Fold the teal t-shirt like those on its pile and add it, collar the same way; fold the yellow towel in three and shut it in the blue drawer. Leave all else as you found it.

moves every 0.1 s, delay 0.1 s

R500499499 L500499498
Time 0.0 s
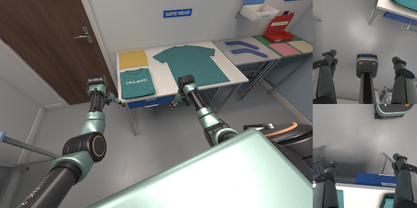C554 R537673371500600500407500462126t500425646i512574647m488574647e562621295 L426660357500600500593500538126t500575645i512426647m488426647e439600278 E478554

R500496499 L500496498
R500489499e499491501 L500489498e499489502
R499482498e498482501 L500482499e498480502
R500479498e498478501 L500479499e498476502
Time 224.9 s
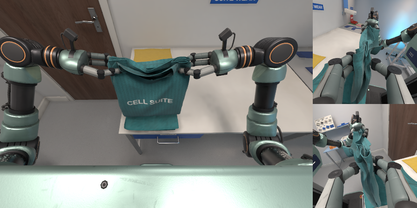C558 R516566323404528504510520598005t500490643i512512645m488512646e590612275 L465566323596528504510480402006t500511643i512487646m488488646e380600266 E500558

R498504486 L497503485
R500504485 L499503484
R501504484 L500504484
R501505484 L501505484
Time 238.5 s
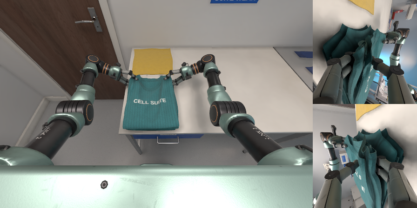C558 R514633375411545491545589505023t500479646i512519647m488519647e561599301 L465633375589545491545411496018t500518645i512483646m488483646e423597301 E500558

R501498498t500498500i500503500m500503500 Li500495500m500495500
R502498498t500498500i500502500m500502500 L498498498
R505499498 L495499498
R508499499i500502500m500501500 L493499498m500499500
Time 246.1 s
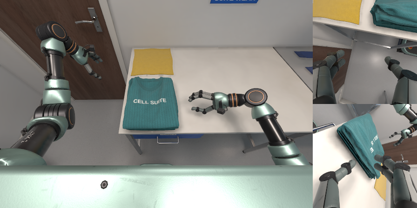C558 R542625328413545519464414536043t500469646i512530647m488530647e609609239 L416615381529593524516520403097t500558646i512444647m488443647e407597297 E500558

R500502492510496498500 L495499500504506506500t500503500i500496500m500497500
R500502492509497499500 L496499500504505505500i500497500m500498500
R500503492509497499500i500501500 L496498501504505504500t500503500i500496500m500497500
R500502493508497498500 L496499500503505504500
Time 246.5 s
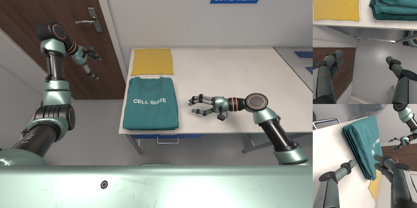C558 R542626325413544521460411521044t500469646i512530647m488530647e612606235 L414614382524593527507527404103t500561646i512440647m488440647e407598296 E500558

R500501494507497498500 L496499500503504504500t500503500i500497500m500497500
R500501494506497499500 L497499500503504503500
R500501496505498500500 L498499500502503502500m500498500
hold
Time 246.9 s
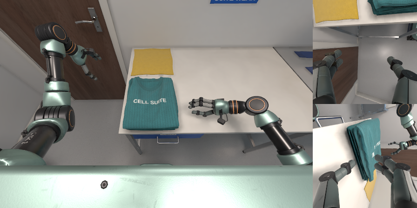C558 R542627323413544521458410512045t500469646i512531647m488530647e613605234 L413614382522593529500530405109t500563646i512437647m488438647e407598296 E500558

hold
hold
B501496500
B506486500
B511473500
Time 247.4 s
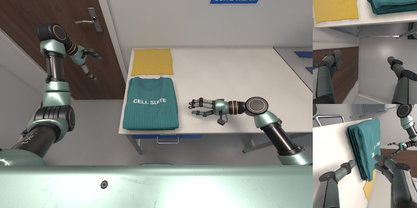C558 R542627323413544521458410510045t500469646i512531647m488530647e614605234 L413615383522593530500530405110t500564646i512437647m488437647e408598296 E500558

L504499501500500501500 B516460500
B520451500
R505500499500500500500 B522448500
R501499498 B522449500
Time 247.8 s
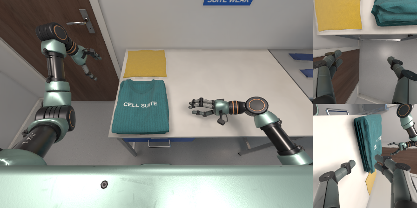C558 R542627323413544521458410511045t500469646i512531647m488530647e614605234 L413615383521593530499530405110t500564646i512437647m488437647e408598296 E500558

B519454501
L496499497 B515462501
B510476500
B505490499
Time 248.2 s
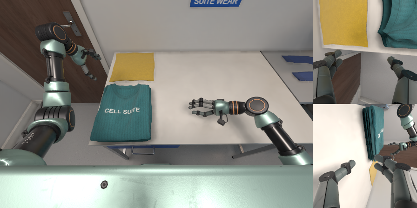C558 R541627322413544521458410511045t500469646i512531647m488530647e613604233 L412614382521593530499530405110t500564646i512437647m488437647e407598295 E500558

B506494500
B513490501
B524480501
B534471501
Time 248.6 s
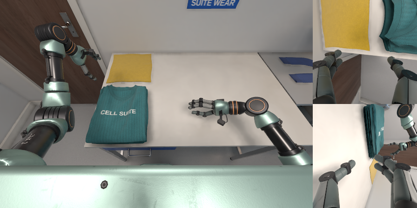C558 R542626323413544522457410510045t500469646i512531647m488530647e615605235 L413614383521593530500531405110t500564646i512437647m488437647e409598297 E500558

B541464502
B545461502
B547459502
B547459502
